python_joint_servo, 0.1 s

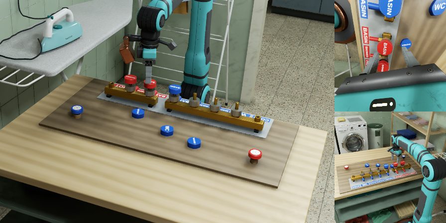R joints -7 -5 104 0 80 66, 604 67 144, 0 0 -100, 85 52 0, 63. Base. Camera 2171 1005 1004, -77 -42 -48, -50 86 6
arm.servo_j([-0.124, -0.080, 1.818, -0.001, 1.403, 1.149])
arm.gripper.move(0.063)
base.move(0.000, 0.000, 0.000)

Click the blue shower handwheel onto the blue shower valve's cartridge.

arm.servo_j([-0.121, -0.004, 1.765, -0.001, 1.381, 0.824])
